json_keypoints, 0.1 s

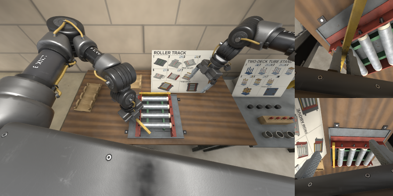R 562 -196 204, -16 30 -94, -88 -47 0, 110. L 316 113 134, -3 -14 -99, 82 -57 6, 12. Base. Head 10 57. Camera 120 13 664, 53 10 -84, 18 -98 0
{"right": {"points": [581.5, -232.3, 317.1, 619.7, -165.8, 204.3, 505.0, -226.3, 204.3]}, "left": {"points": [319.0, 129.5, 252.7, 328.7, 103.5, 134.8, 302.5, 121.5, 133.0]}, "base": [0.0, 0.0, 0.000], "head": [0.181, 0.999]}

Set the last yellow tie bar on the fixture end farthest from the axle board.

{"right": {"points": [581.0, -233.0, 316.7, 619.2, -166.4, 204.0, 504.6, -226.9, 203.9]}, "left": {"points": [307.6, 105.8, 253.2, 317.7, 81.7, 135.6, 299.3, 90.5, 134.0]}}
